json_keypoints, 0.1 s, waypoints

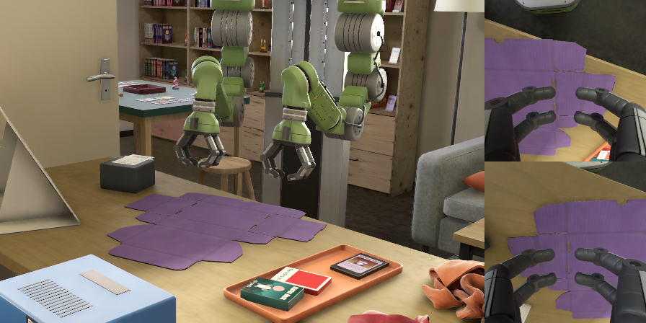R 433 -140 857, 17 -2 -99, 8 100 0, 24, tips 18 -20 131, 18 20 131, -18 20 131, -18 -20 130. L 454 115 860, 17 -5 -98, 9 100 -4, 24, tips 18 20 131, 18 -20 131, -18 -20 131, -18 20 131. Base. Camera 1928 592 1283, -90 -36 -24, -38 92 2
{"right": {"points": [413.4, -137.8, 975.6, 431.5, -161.8, 857.3, 435.2, -118.1, 857.2], "thumb": [18.4, -19.9, 130.8], "index": [18.4, 20.0, 130.6], "middle": [-18.4, 20.0, 130.6], "ring": [-18.4, -19.9, 130.5]}, "left": {"points": [434.0, 120.9, 978.4, 455.8, 136.6, 859.4, 451.9, 92.7, 861.0], "thumb": [18.4, 20.1, 131.0], "index": [18.4, -20.0, 130.7], "middle": [-18.4, -20.0, 130.7], "ring": [-18.4, 20.0, 130.7]}, "base": [0.0, 0.0, 0.000]}

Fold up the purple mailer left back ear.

{"right": {"points": [478.4, -125.7, 946.4, 490.8, -148.4, 827.2, 494.5, -104.5, 827.3], "thumb": [18.4, -19.9, 130.9], "index": [18.4, 20.2, 130.8], "middle": [-18.4, 20.2, 130.8], "ring": [-18.4, -20.2, 130.6]}, "left": {"points": [489.9, 124.8, 958.5, 509.6, 137.1, 838.7, 505.8, 93.1, 841.7], "thumb": [18.4, 19.2, 130.3], "index": [18.4, -20.3, 130.8], "middle": [-18.4, -20.2, 130.8], "ring": [-18.4, 20.2, 130.8]}, "base": [0.8, 0.0, 0.000]}
